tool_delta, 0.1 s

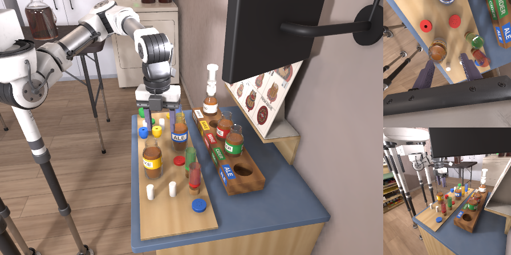R -83 417 628, 1 100 1, 99 -1 -10, 55. Base. Camera 606, 0 56 83, 100 -1 0

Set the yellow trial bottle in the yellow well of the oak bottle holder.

R491475514500499488500
